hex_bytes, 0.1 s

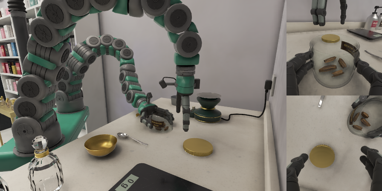R 132 222 550, 0 100 6, 11 -6 99, 116, tips 0 -67 146, 12 66 147, -12 66 147. L 65 292 661, 46 25 -85, -88 0 -47, 85, tips 0 50 145, 12 -52 146, -12 -51 147. Camera 317, -1 25 97, 100 3 0

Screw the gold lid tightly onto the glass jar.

78C7838478207F676013380080080080080080080080080080080180180080080072B800800800800800800800800800
